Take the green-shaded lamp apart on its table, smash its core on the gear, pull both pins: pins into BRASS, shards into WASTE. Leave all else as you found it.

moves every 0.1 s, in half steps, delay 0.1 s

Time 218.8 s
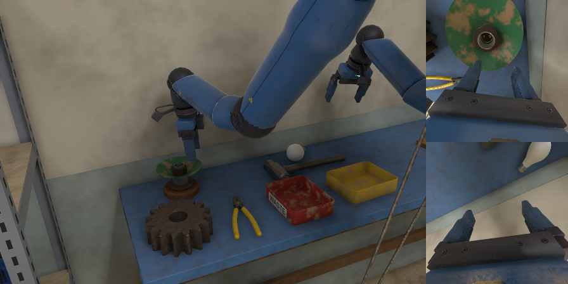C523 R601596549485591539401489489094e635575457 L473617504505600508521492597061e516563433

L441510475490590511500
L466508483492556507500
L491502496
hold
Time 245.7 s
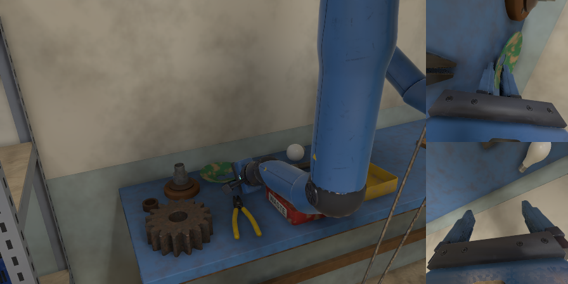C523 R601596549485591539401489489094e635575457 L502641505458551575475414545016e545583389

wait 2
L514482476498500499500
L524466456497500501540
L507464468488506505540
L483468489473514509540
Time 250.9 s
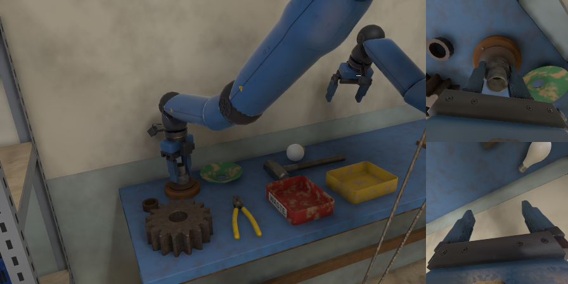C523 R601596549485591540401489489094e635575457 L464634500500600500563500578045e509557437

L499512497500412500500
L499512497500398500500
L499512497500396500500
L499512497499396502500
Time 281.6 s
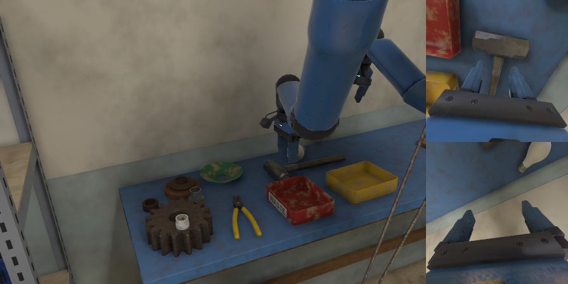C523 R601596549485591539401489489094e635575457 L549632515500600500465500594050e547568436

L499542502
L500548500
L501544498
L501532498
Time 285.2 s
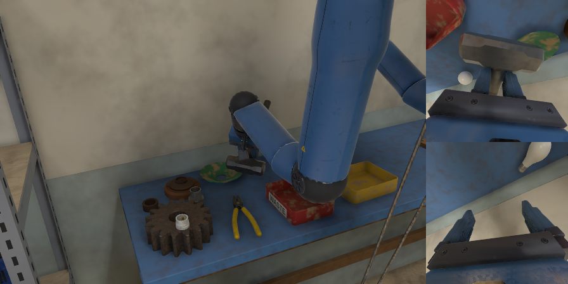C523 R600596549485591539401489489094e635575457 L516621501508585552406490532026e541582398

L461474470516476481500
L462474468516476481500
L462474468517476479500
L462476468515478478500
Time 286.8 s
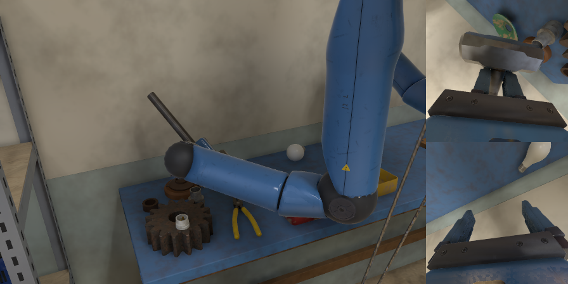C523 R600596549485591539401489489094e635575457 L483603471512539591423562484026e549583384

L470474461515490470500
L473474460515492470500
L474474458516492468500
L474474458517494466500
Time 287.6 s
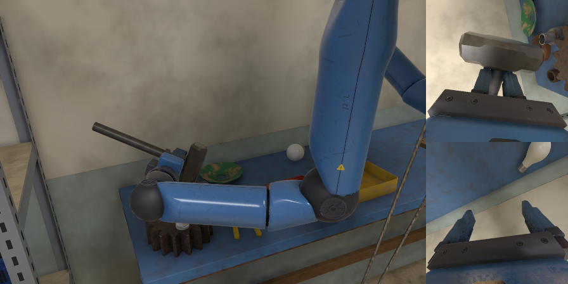C523 R600596549485591539401489489094e635575457 L470594452513509599464593496026e542583386

L477474457515500465500
L477474457517502466500
L477472457517502466500
L479474461516502468500
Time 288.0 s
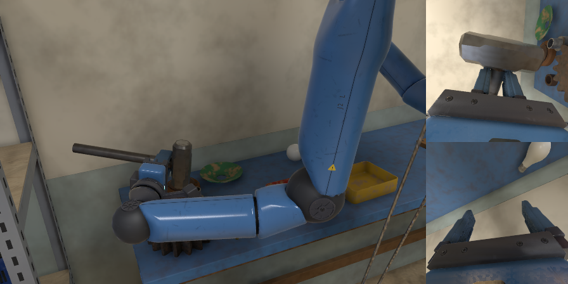C523 R600596549485591539401489489094e635575457 L464590443513494599489599508026e536583385

L487482476510502480500
hold
hold
hold
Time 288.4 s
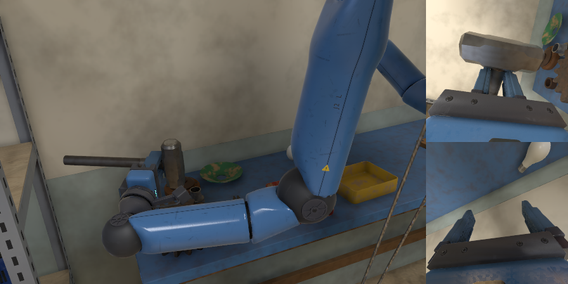C523 R600596549485591539401489489094e635575457 L461587438513487598501599513026e532582384

L502640514467480499500
L502740519444466501500
L513548502492494498500
L515330483538528496500
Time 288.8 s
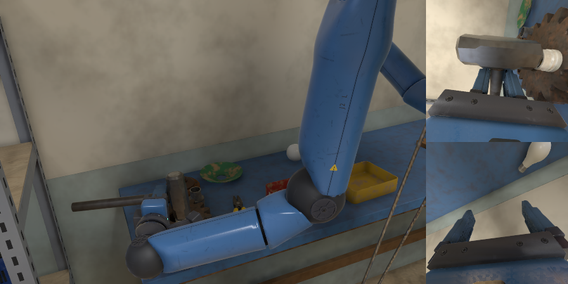C523 R601596549485591540401489489094e635575457 L460612441498505600500600495029e536582385

L506324483538526501500
L506426492513514500500
hold
hold
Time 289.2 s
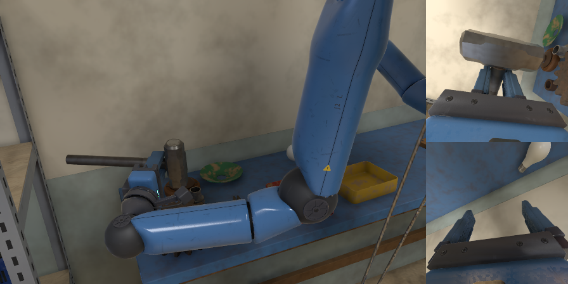C523 R600596549485591539401489489094e635575457 L462587438514485598502599515026e533582384

hold
hold
L494640513464478500500
L489742517438464498500
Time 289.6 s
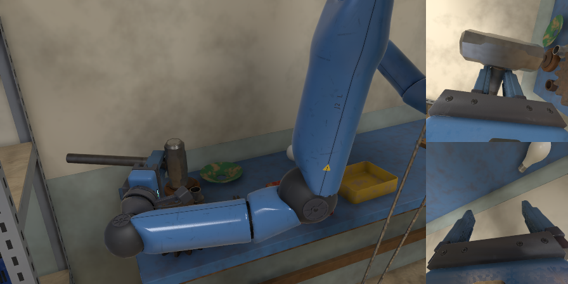C523 R600596549485591539401489489094e635575457 L461591439511489599500599511026e533582384

L503546499489494495500
L512330481538528494500
L505322485539526502500
L506428492513512500500
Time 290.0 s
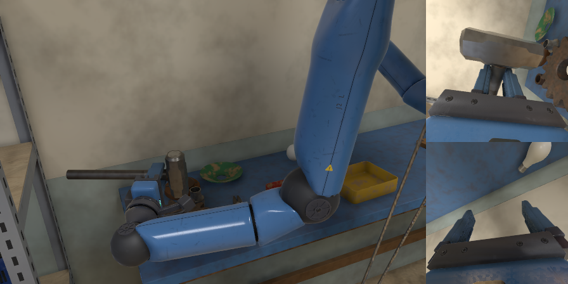C523 R600596549485591539401489489094e635575457 L460590438511488599502599512026e534582384

hold
hold
hold
hold
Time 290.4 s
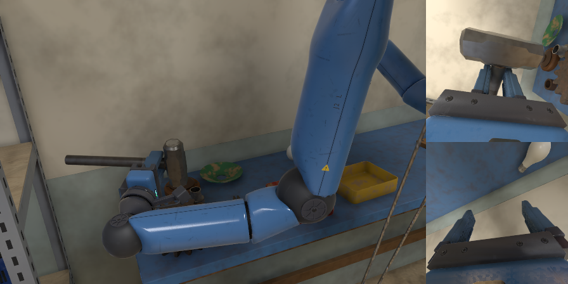C523 R600596549485591539401489489094e635575457 L461587438514486598502599514026e532582384

L495628511462480501500
L491746518428464502500
L503582504470490497500
L512346484529526492500
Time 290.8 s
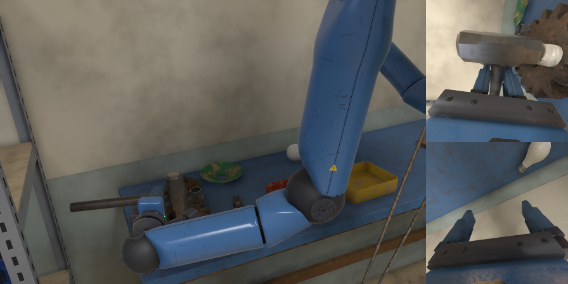C523 R601596549485591540401489489094e635575457 L458613440498513599501599487030e536582385

L506310483541528498500
L504406488518514500500
L506478496
hold
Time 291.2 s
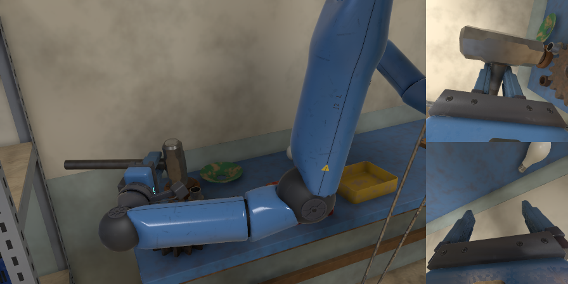C523 R600596549485591539401489489094e635575457 L460588438513494599503600506026e532582384

hold
hold
L502492501502500496500
hold
L506496505500500504500
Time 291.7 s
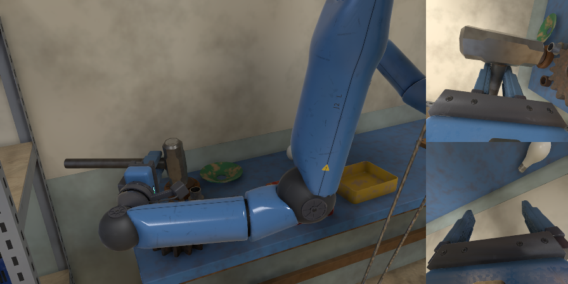C523 R600596549485591539401489489094e635575457 L460587438513493599503600506026e532582384

L516504521493498519500
L526512537488498530500
L531512542487500531500
L533512541488500530500
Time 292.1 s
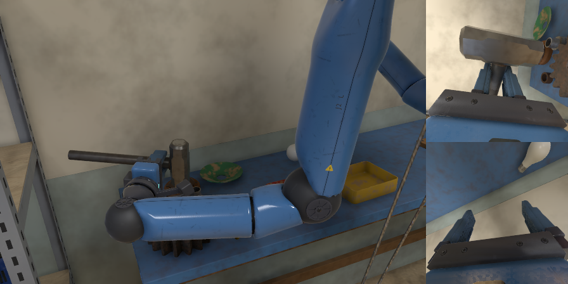C523 R600596549485591539401489489094e635575457 L463590443512501599489599500026e535582385

L531512540488500530500
L531512537488502530500
L531510537488504530500
L531512537488506530500
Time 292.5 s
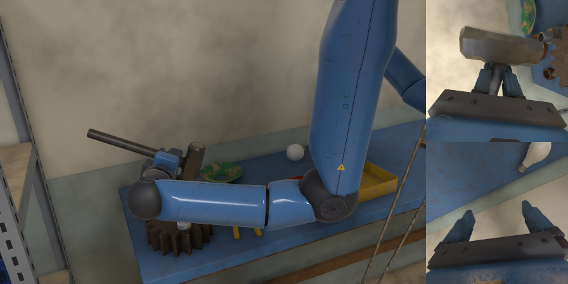C523 R600596549485591539401489489094e635575457 L469594453510515598464593490026e542583386

L531512536488506530500
L531510536488506530500
L533512537487506531500
L533512537485508530500
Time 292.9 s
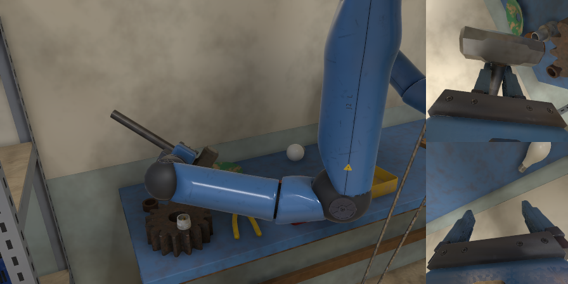C523 R600596549485591539401489489094e635575457 L475598461509528596442580482026e547583385

L534510535486510529500
L533510532487510527500
L533512532487510527500
L533510532486512529500
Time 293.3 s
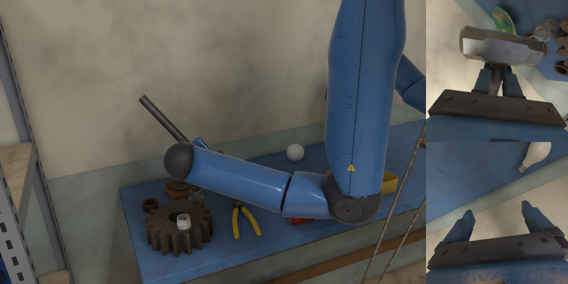C523 R600596549485591539401489489094e635575457 L483602470507541591424561479026e551583383

L533510532486514529500
L535508533484514528500
L536510531484514528500
L534510530485516526500
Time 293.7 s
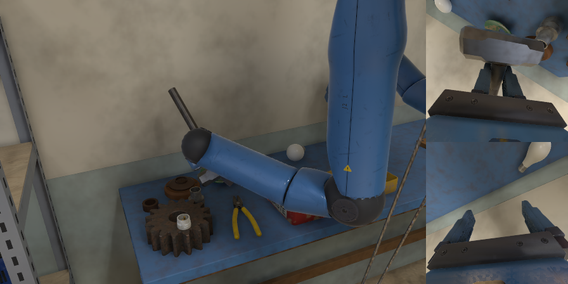C523 R600596549485591539401489489094e635575457 L490607478505553584410539481026e551583382

L534508530485516526500
L535506528485516526500
L538508528483518525500
L538508528483520525500
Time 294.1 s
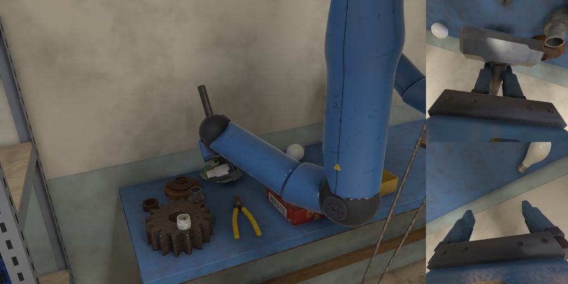C523 R600596549485591539401489489094e635575457 L497611486503564577402518489026e549583382

L538508528484520523500
L539508526485520522500
L539508526482520522500
L539508524482522522500
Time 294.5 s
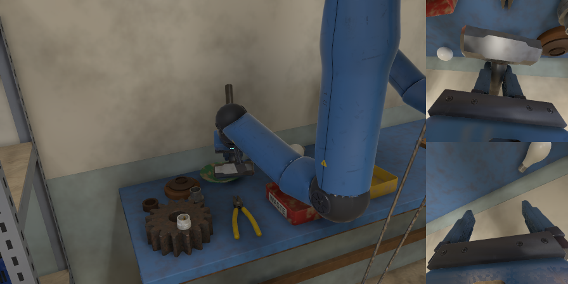C523 R600596549485591539401489489094e635575457 L506615493501574567400498504026e546583386

L539508524483522521500
L540508522482522518500
L540506522482524518500
L541506520482524518500
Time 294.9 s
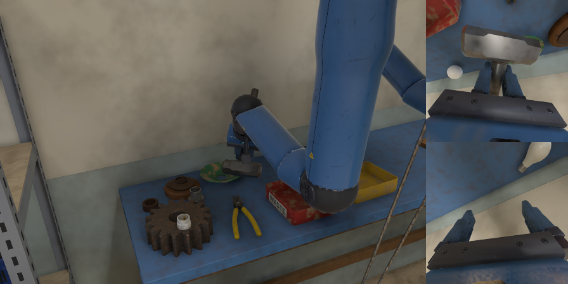C523 R600596549485591539401489489094e635575457 L514619499499583556404484522026e544583393

L543506521482524518500
L543506521482526518500
L544506520481526515500
L545506518481526515500
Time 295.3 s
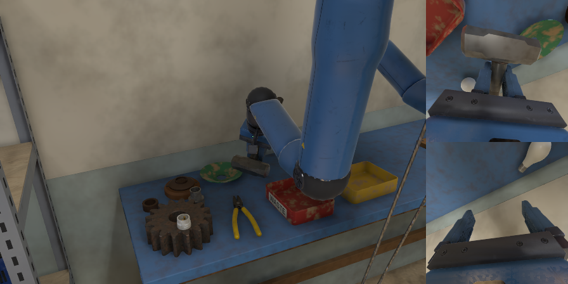C523 R601596549485591539401489489094e635575457 L524622505497590544413476543026e543582402

L543506517481526515500
L543506517480526513500
L545504518480528513500
L545504518480528513500
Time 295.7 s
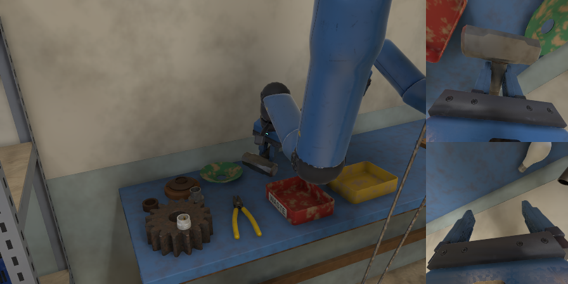C523 R601596549485591539401489489094e635575457 L533626510495595532427475563026e544579412

L544506515481528511500
L544510515480528508500
L542514514480528508500
L536518513480528508500
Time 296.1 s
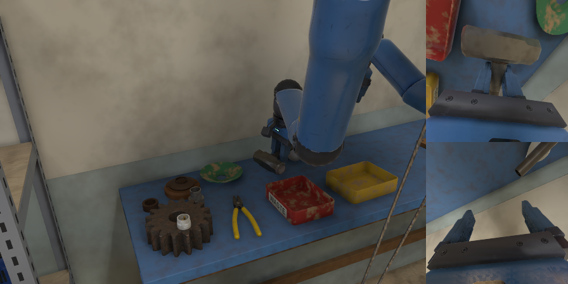C523 R601596549485591539401489489094e635575457 L543631514494598518445481581026e547575423

L530524508480528508500
L522528504483524507500
L511526501
L503522499497502501500
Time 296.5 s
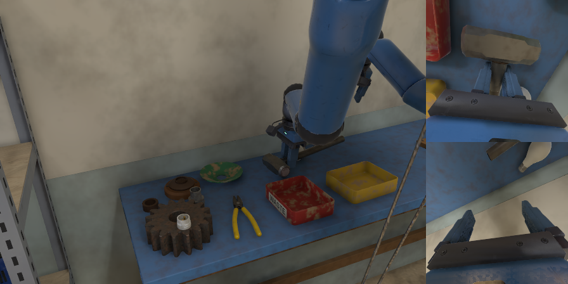C523 R601596549485591539401489489094e635575457 L550638517491599505464492593026e550569434

L500520496
L499514497
hold
hold
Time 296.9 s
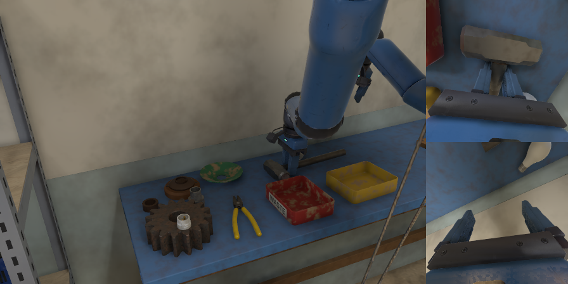C523 R601596549485591539401489489094e635575457 L550644517491599505465492593026e550567436

hold
L500492500500500500500
hold
hold
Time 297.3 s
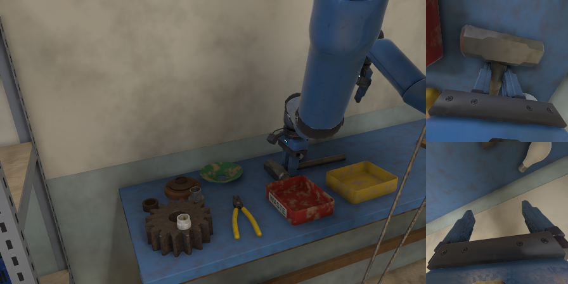C523 R601596549485591539401489489094e635575457 L550645517491599506465491593026e550568436

hold
L501490498500500500500
hold
hold
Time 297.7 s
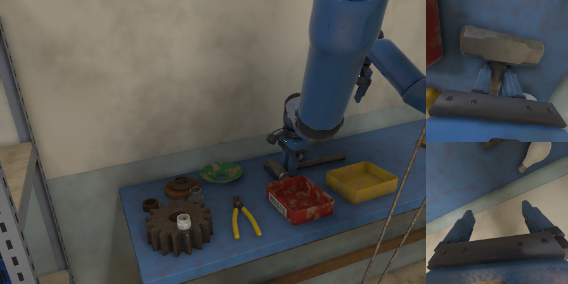C523 R601596549485591539401489489094e635575457 L550645517492599506465491593026e550568436

hold
L501500498499500502518
hold
hold
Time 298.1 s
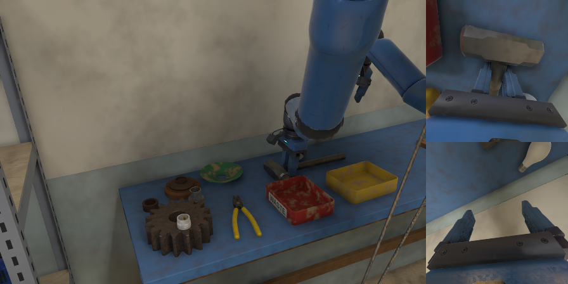C523 R601596549485591539401489489094e635575457 L550645517491599506465491593026e550568436

hold
hold
hold
hold
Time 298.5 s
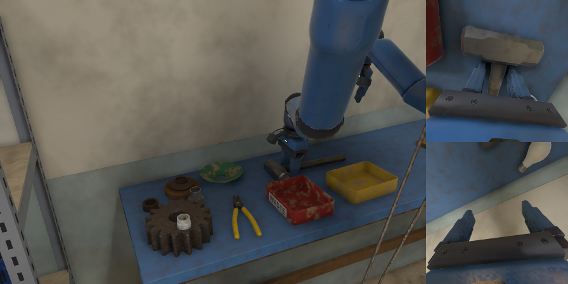C523 R601596549485591539401489489094e635575457 L550645517491599506465491593044e550567436

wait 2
L500498500
R500490500e500492500 L500490500e500492500
R500474500e500476500 L500474500e500476500
R500460500e500462500 L500460500e499464497
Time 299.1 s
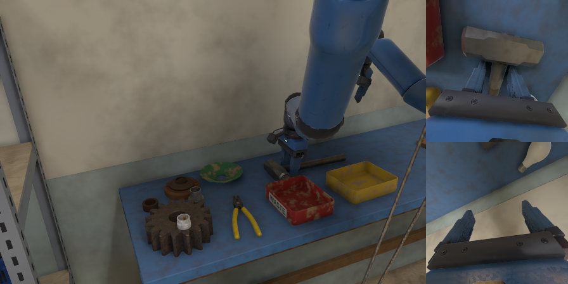C523 R601595549485591539401489489094e635575457 L550644517491599506465492593044e550567436

R501452498e499458502 L501452498e499462497
R501452498e499460502 L501452498e499462497
R500456500e499460502 L500456500e499462497
R500466500e501462498 L500468500e500460500
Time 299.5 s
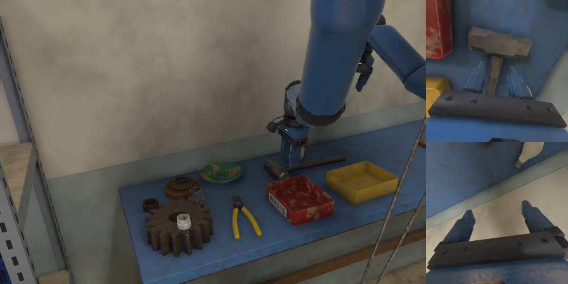C523 R601585549485591540401489489094e634566458 L550634517491599506465491593044e550559436

R500482500e501470494 L500484500e501466503
hold
hold
L500498500
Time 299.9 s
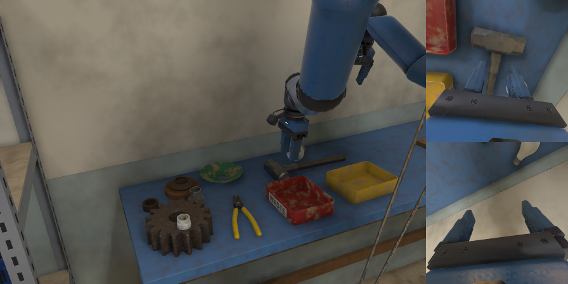C523 R601581549485591539401489489094e635560457 L550630517491599506465491593044e550552436

hold
L498498499
L478496473502478496500
L445492439504448496500
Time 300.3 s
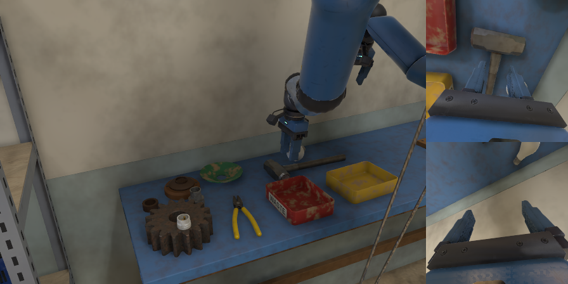C523 R601581549485591539401489489094e635560457 L550629516491599506463491592044e550552436

L428492420504432496500
L425490414504428493500
L423490413504426493500
L424492415503426495500
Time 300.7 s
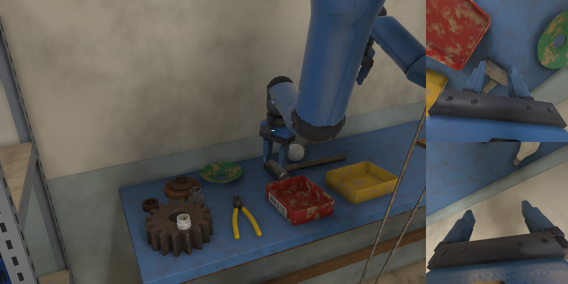C523 R601581549485591539401489489094e635560457 L534627499494600505422492562044e545561419

L425492416500428496500
L425490416500426496500
L424490415502426496500
L424490415502428496500
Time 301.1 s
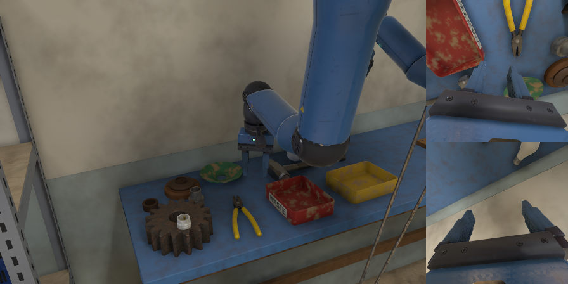C523 R601581549485591539401489489094e635560457 L518625481496600504401495511044e542566403

L425490414500428496500
L426492414499426497500
L425492416499426497500
L424490415499428497500
